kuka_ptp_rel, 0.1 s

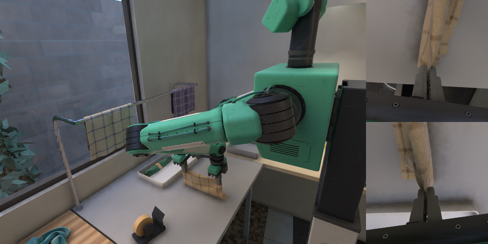R joints 65 11 -93 84 64 -88 -105, 537 9 102, 0 -15 -99, -1 99 -15, 3. L joints 76 19 -120 121 57 -62 113, 336 8 103, -1 -14 -99, 1 -99 14, 3. Torso joints 792. Base. Camera -40 773 730, 56 -75 -34, -81 -58 -5

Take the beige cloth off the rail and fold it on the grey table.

R: PTP_REL {A1 -0.13, A2 -1.72, A3 -0.65, A4 -1.85, A5 -0.38, A6 -0.42, A7 -0.24}
R: GRIP(0.0)
L: PTP_REL {A1 -0.58, A2 1.82, A3 -0.57, A4 0.13, A5 -1.24, A6 2.01, A7 -0.97}
L: GRIP(0.3)
